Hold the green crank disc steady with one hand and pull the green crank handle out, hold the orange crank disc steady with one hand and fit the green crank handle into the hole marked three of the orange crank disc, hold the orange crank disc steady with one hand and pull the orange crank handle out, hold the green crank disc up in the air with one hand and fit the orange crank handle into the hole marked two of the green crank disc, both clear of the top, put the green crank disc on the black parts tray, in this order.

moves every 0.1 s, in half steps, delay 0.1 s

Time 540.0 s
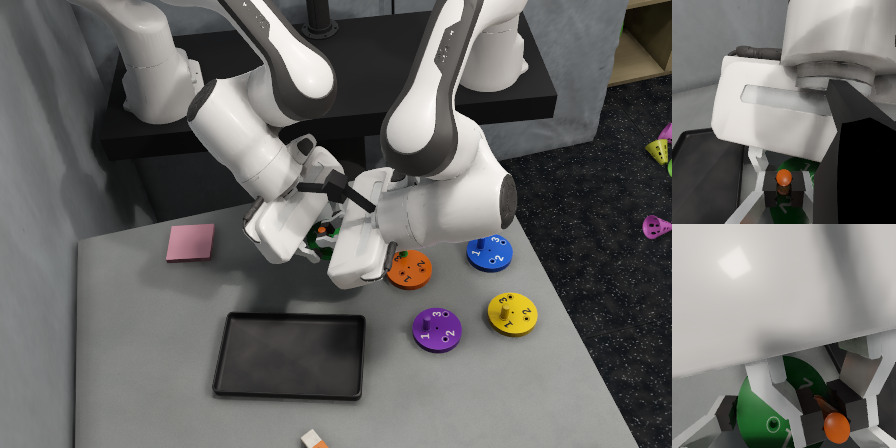C549 R481718428557577471455500411074e406611513 L478709423412543522524500597011e555624509

hold
hold
L500502500
L500506500
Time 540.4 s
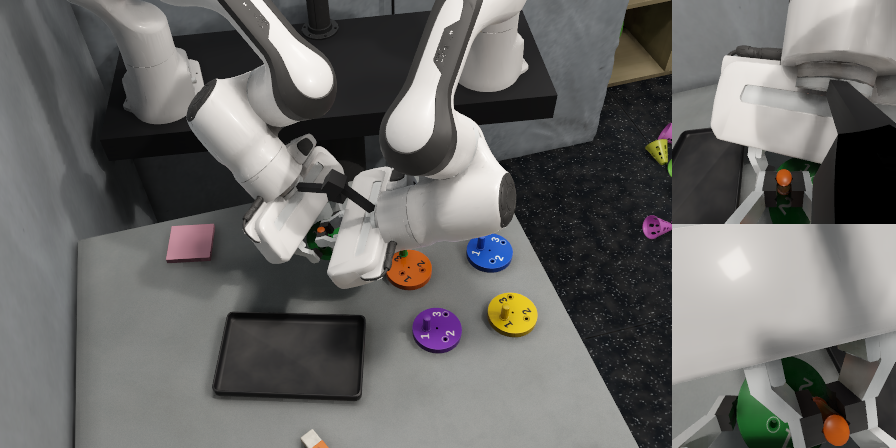C549 R481718428557577471455500411074e406611513 L478709423412543521523500597011e555624509

L500508500
L500506500
L500506500
L500506500
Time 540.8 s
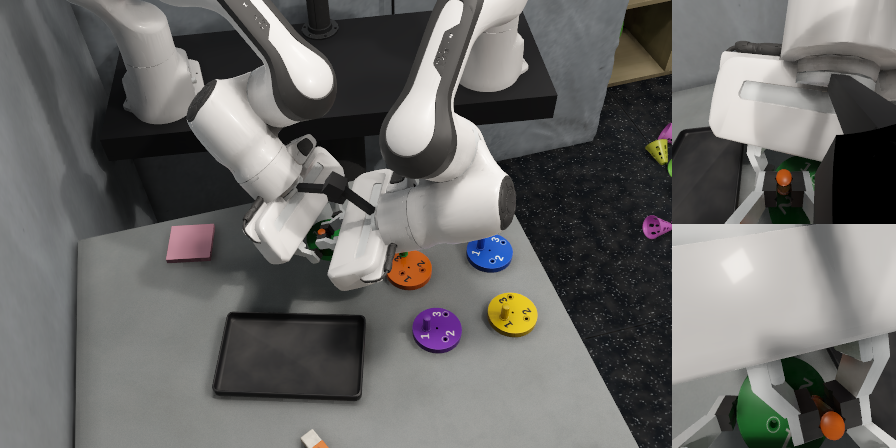C549 R481718428557577471455500411074e406611513 L478710423412543521523500597011e555625508

L500506500
hold
R500498500498500500500
hold
